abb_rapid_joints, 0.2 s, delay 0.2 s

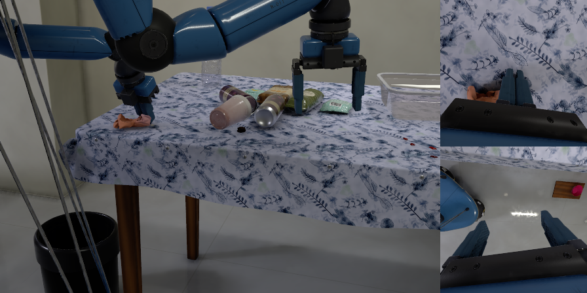R joints 10 15 99 3 -109 111, 531 -286 907, 10 3 -99, 86 -50 7, 94. L joints -18 -22 108 -23 -71 -122, 368 210 770, 37 27 -89, 59 -81 0, 5. Torso joints 711. Camera -62 -963 1145, 45 82 -34, 88 -48 1
T_ROB_R: MoveAbsJ [10.2,15.2,98.6,2.8,-108.5,110.7], vmax, fine, tool0;
T_ROB_R: g_MoveTo 94.0;
T_ROB_L: MoveAbsJ [-17.7,-21.6,108.3,-22.8,-71.3,-121.8], vmax, fine, tool0;
T_ROB_L: g_MoveTo 5.4;
Set_torso [711.4];

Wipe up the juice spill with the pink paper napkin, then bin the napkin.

T_ROB_L: MoveAbsJ [-18.5,-18.5,106.1,-22.9,-72.5,-121.4], vmax, fine, tool0;
T_ROB_L: g_MoveTo 2.3;
